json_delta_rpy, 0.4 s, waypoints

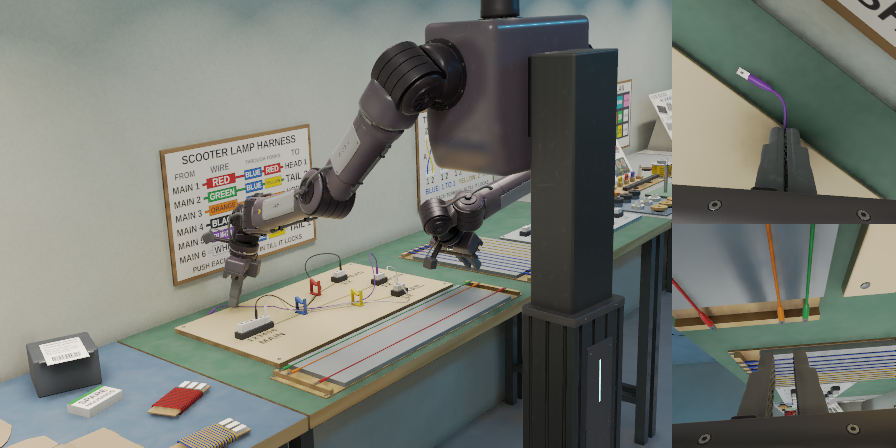R 328 -232 853, 9 -70 -71, 99 13 0, 15. L 658 244 806, 20 16 -97, 63 -78 0, 1. Base. Camera -939 1242 1442, 75 -62 -24, -65 -76 -5

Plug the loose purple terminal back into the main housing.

{"right": {"position": {"x": 0.4, "y": 0.5, "z": 0.0}}, "left": {"position": {"x": -9.2, "y": 1.0, "z": 29.8}, "rotation": {"roll": 0.0, "pitch": 0.1, "yaw": -1.5}, "grip": 0.00}, "base": {"forward": -0.2, "left": 0.0, "turn_left": 0.0}}
